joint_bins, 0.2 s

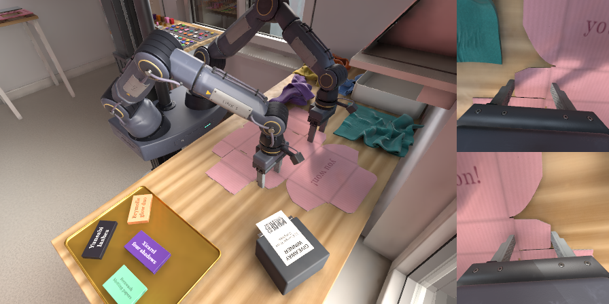R joints -19 57 0 68 -20 62 29, 572 -29 14, 1 4 -100, 0 -100 -4, 70. L joints 1 45 -5 74 -16 60 4, 573 256 14, 0 -4 -100, 0 -100 4, 71. Torso joints 369. Base. Camera 854 -476 606, -52 51 -68, 72 70 -3

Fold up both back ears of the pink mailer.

134 117 127 145 127 120 123 162 118 125 127 140 127 122 139 162 128 128 128 128
